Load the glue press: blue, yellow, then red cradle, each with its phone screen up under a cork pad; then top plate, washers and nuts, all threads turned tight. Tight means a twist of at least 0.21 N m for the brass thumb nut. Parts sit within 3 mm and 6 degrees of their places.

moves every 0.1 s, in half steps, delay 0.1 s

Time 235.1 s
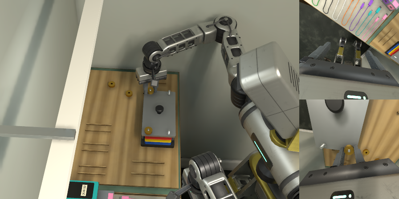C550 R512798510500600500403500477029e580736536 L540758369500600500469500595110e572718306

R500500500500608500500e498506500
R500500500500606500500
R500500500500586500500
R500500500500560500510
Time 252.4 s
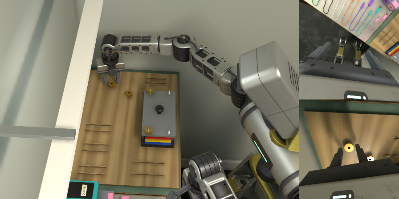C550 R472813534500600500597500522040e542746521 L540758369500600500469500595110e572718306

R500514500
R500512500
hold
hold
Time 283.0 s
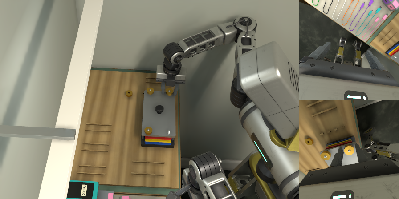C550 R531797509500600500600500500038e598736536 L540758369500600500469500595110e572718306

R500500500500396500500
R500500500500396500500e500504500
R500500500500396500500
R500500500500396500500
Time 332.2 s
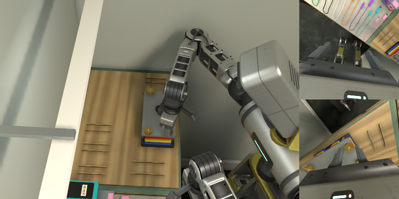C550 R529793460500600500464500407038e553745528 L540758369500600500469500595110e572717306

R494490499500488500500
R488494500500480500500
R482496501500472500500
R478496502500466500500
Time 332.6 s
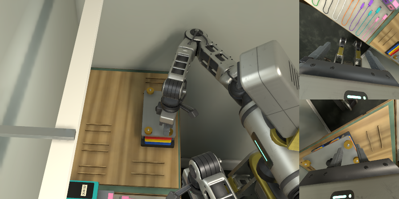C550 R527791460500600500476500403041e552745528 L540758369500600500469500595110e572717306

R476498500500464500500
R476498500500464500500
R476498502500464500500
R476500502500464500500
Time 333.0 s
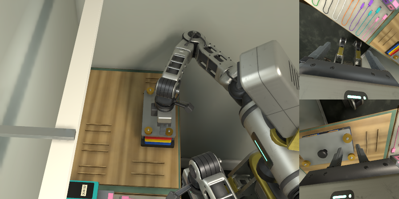C550 R522790460500600500503500400041e550747526 L540758369500600500469500595110e572717306

R476500500500462500500
R476500500500462500500e491500496
R476502500500464500500
R476502500500464500500
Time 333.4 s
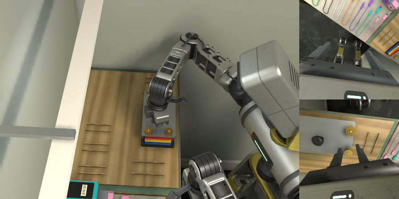C550 R517790461500600500531500405041e548747525 L540758369500600500469500595110e572717306

R478502502500464500500
R480502502500466500500
R482504501500470500500
R488506500500478500500
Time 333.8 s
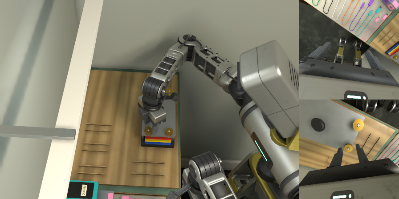C550 R512791461500600500556500417041e546749523 L540758369500600500469500595110e572717306

R492508501500486500500
R496514501
R500522500
R502524500
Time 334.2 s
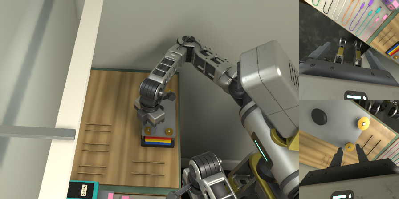C550 R510794461500600500563500422041e546749523 L540758369500600500469500595110e572717306

R500522500
R500514500
hold
hold
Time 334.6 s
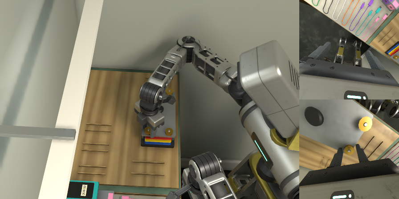C550 R511797461500600500563500422041e546750523 L540758369500600500469500595110e572717306

hold
R500500500500478500497
R500500500500452500500
R500500500500428500500
R500500500500410500500
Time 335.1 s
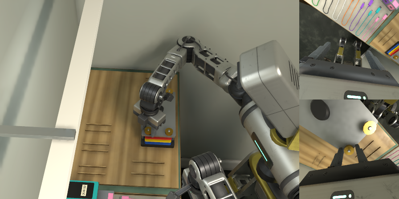C550 R511797461500600500580500440038e546750523 L540758369500600500469500595110e572717306

R500500500500402500500
R500500500500400500500
R500500500500398500500
R500500500500398498500
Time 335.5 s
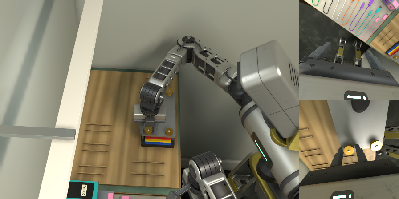C550 R511797461500600500599500510038e546750523 L540758369500600500469500595110e572717306

R500500500500400498500
R498498500500400500500
R500498500500398500500
R500500500500398500500
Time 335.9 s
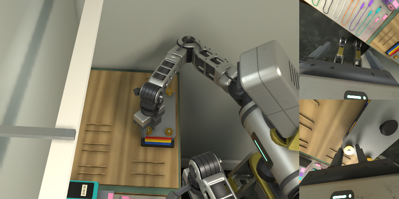C550 R510797461500600500564500577038e546750523 L540758369500600500469500595110e572717306

R500500500500400498500e500494502
R500500500500400498500
R500500500500398500500
R500502500500402500500
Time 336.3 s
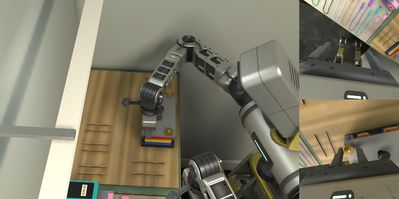C550 R510797461500600500492500600038e546749523 L540758369500600500469500595110e572717306

R500500500500420500500
R500500500500444500500
R500500500500470500500
hold
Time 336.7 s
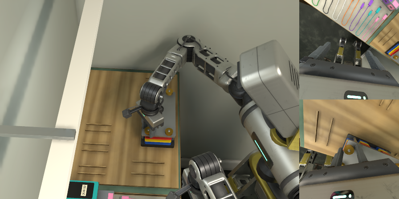C550 R510797461500600500442500582038e546749523 L540758369500600500469500595110e572717306

hold
R500500500500500500462
hold
hold
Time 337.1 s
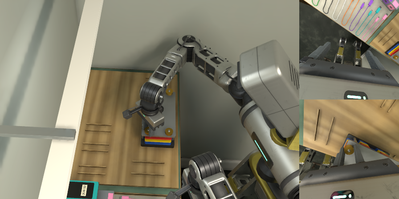C550 R510797461500600500441500581027e546749523 L540758369500600500469500595110e572717306

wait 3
R500500500500522500500
R500500500500548500500
R500500500500574500500
R500500500500588500500
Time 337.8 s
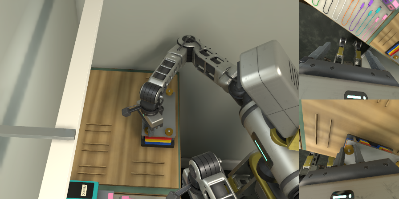C550 R510797461500600500456500590027e546750523 L540758369500600500469500595110e572717306

R500500500500488500500
hold
hold
hold
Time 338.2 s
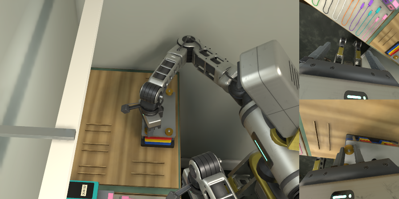C550 R510797461500600500466500594027e546750523 L540758369500600500469500595110e572717306

hold
R500500500500522500500
R500500500500548500500
R500500500500576500500
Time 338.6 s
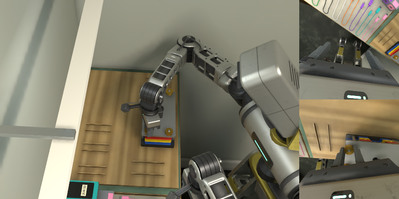C550 R510797461500600500477500597027e546750523 L540758369500600500469500595110e572717306

R500500500500596500500
R500500500500604500500
R500500500500606502500
R500500500500606502500
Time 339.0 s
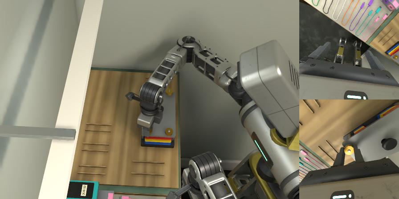C550 R510797461500600500547500588027e546750523 L540758369500600500469500595110e572717306

R500500500500606500500
R500500500500606500500
R500500500500606502500
R500500500500606502500
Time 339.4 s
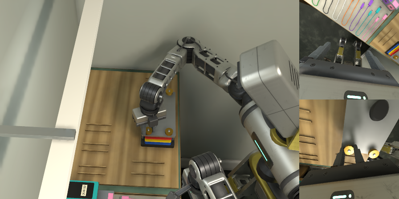C550 R510797461500600500596500526027e546751523 L540758369500600500469500595110e572717306

R500500500500606502500e500496500
R500500500502606502500
R500500500502606502500
R500500500500606502500
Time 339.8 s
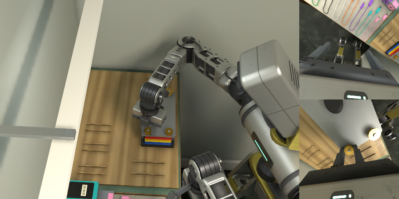C550 R510797461500600500586500448027e546751523 L540758369500600500469500595110e572717306

R500500500500606502500
R500500500502606500500
R500500500502602500500
R500500500500478500500
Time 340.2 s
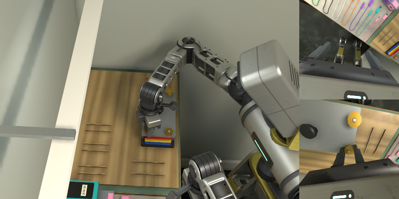C550 R510797461501600500524500403028e546751523 L540758369500600500469500595110e572717306

hold
hold
hold
hold
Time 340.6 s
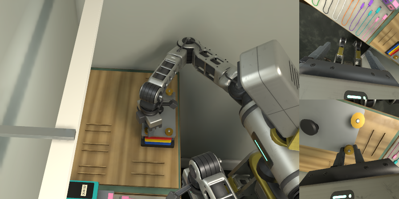C550 R510797461500600500542500409027e546751523 L540758369500600500469500595110e572717306

R500500500500518500500
R500500500500540502500
R500500500500564502500
R500500500500582500500
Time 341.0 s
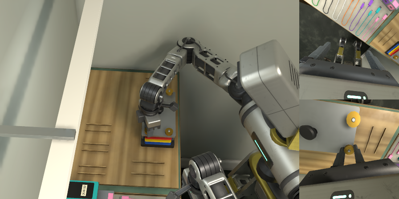C550 R510797461500600500524500403028e546752523 L540758369500600500469500595110e572717306

R500500500500590500500
R500500500500588500500
R500500500500570500500
R500500500500550500510
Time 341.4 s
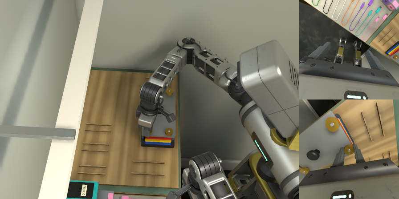C550 R510797461500600500462500407028e547752523 L540758369500600500469500595110e572717306

R500500500500528500510
hold
hold
hold
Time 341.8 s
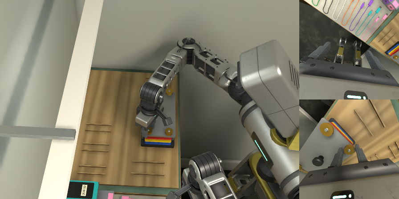C550 R510797461500600500447500415038e547752523 L540758369500600500469500595110e572717306

hold
R500492500
R500482500
R500474500
R500472500
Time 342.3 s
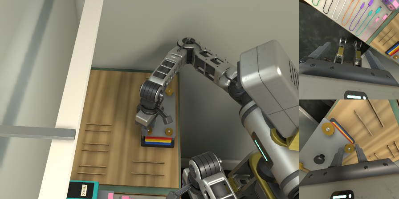C550 R510795461500600500447500415038e546752523 L540758369500600500469500595110e572717306

R500474500500504500500
R500474500500508500540
R503462504500514500540
R508446511500520500540
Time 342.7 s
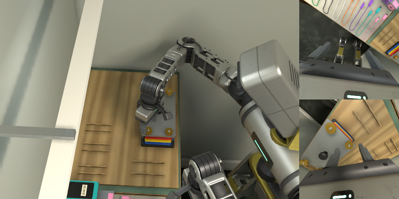C550 R511788461500600500443500418073e545751522 L540758369500600500469500595110e572717306

R518436529500526500532
R529434548500530500500
R537440560500534500500
R542448565500534498500
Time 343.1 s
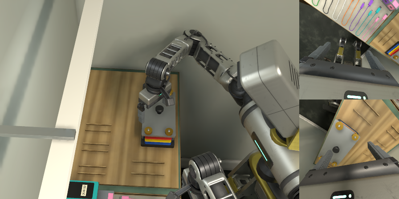C550 R515774469499600500427499431110e550745526 L540758369500600500469500595110e572717306

R545450567500532498500
R543452567502532500500
R537460558502528500500e579462518
R529468546500522500500e565468509
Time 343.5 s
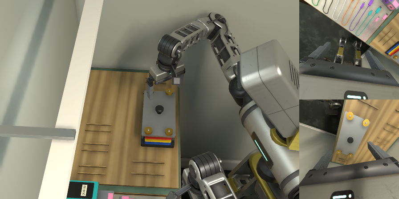C550 R525764484499600500412500452110e569732534 L540758369500600500469500595110e572717306

R518478531500516498500e548474506
R511488518500508498500e529480501
R505494507500504500500e514490499
R500498502
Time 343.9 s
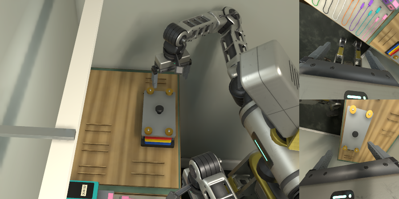C550 R529759490500600500408500461110e580726535 L540758369500600500469500595110e572717306

hold
hold
hold
hold
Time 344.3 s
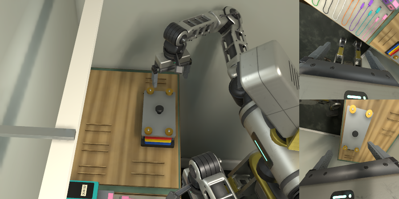C550 R529759490500600500408500461110e581726535 L540758369500600500469500595110e572717306

hold
hold
hold
hold
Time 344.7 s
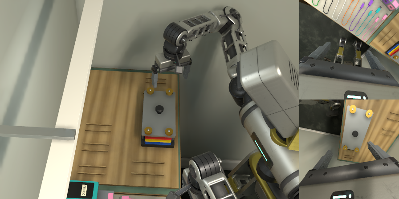C550 R529759490500600500408500461110e580726535 L540758369500600500469500595110e572717306

done
